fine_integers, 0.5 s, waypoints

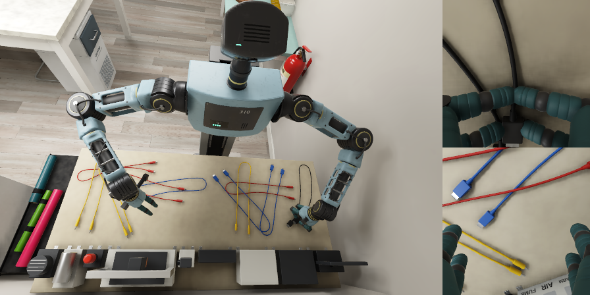R 361 -341 101, 0 0 -100, 43 90 0, 112, tips 19 -66 131, 19 66 131, -19 66 131, -19 -66 131. L 392 408 -9, 0 0 -100, 79 61 0, 0, tips 19 4 108, 19 -7 108, -19 -18 105, -19 12 107. Base. Camera 541 -111 984, -46 11 -88, -1 99 13
36109,-34108,10066,6902,30603,11,11170,1857,-6596,13111,1857,6578,13118,-1857,6580,13117,-1857,-6586,13114,39235,40775,-910,-13820,-28207,-51,0,1857,366,10788,1857,-721,10763,-1857,-1847,10486,-1857,1208,10705,0,0,0

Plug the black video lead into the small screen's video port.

36159,-34017,10074,6896,30580,-23,11170,1857,-6583,13117,1857,6567,13123,-1857,6567,13123,-1857,-6567,13122,40228,41782,6090,-9492,-30053,-73,0,1857,-640,9824,1857,861,9393,-1857,-359,9626,-1857,-256,9539,-1,0,0
